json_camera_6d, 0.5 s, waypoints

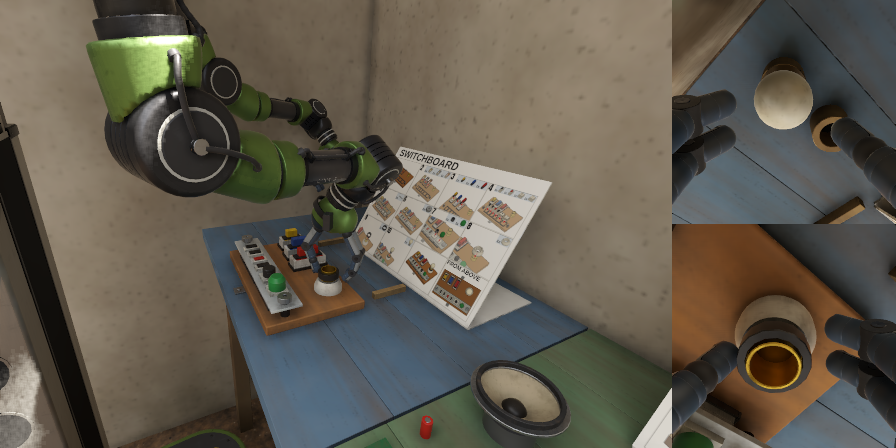R -7 92 705, -4 93 36, 95 15 -29, 50, tips 0 -35 146, 12 32 147, -12 32 146. L -18 -118 1129, -3 93 36, 92 17 -36, 55, tips 0 37 146, 12 -35 146, -12 -36 147. Base. Camera 1226, 3 -93 -36
{"right": {"position": [-0.007, 0.092, 0.705], "rotation": [0.320, -0.334, 0.887, 0.947, 0.148, -0.286], "gripper": 0.050, "thumb": [0.000, -0.035, 0.146], "index": [0.012, 0.032, 0.147], "middle": [-0.012, 0.032, 0.146]}, "left": {"position": [-0.018, -0.118, 1.129], "rotation": [0.400, -0.323, 0.858, 0.916, 0.172, -0.363], "gripper": 0.055, "thumb": [0.000, 0.037, 0.146], "index": [0.012, -0.035, 0.146], "middle": [-0.012, -0.036, 0.147]}, "base": [0.000, 0.000, 0.000]}

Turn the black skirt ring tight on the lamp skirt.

{"right": {"position": [0.041, 0.096, 0.701], "rotation": [0.321, -0.334, 0.886, 0.946, 0.147, -0.288], "gripper": 0.047, "thumb": [0.000, -0.031, 0.145], "index": [0.012, 0.032, 0.147], "middle": [-0.012, 0.032, 0.146]}, "left": {"position": [-0.017, -0.118, 1.130], "rotation": [0.400, -0.323, 0.858, 0.916, 0.172, -0.362], "gripper": 0.055, "thumb": [0.000, 0.037, 0.146], "index": [0.012, -0.035, 0.146], "middle": [-0.012, -0.035, 0.147]}, "base": [0.000, 0.000, 0.000]}
